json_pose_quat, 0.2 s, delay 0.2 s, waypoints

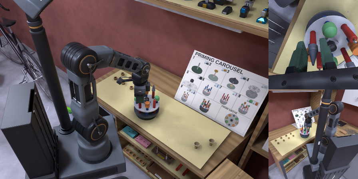R 319 153 148, 0 0 -100, 29 96 0, 27. Base. Camera 79 -675 922, 19 74 -64, 97 -26 -2
{"arm": {"position": [0.319, 0.153, 0.148], "rotation": [0.001, -0.148, -0.989, -0.002], "gripper": 0.027}, "base": [0.000, 0.000, 0.000]}

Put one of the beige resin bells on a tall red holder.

{"arm": {"position": [0.321, 0.151, 0.189], "rotation": [0.002, -0.148, -0.989, 0.003]}, "base": [0.000, 0.000, 0.001]}
